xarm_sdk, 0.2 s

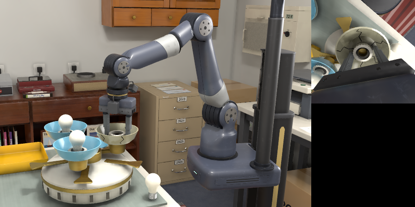R 485 191 184, 0 -1 -100, -88 47 -1, 62. Base. Camera 609 1423 606, -19 -95 -25, -98 19 2
arm.set_servo_cartesian([484.6, 190.5, 184.4, -179.7, -0.2, -117.8])
arm.set_gripper_position(481)
base.move(0.0, 0.0, 0.0)

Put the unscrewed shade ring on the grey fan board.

arm.set_servo_cartesian([484.7, 190.5, 184.8, -180.0, -0.2, -119.7])
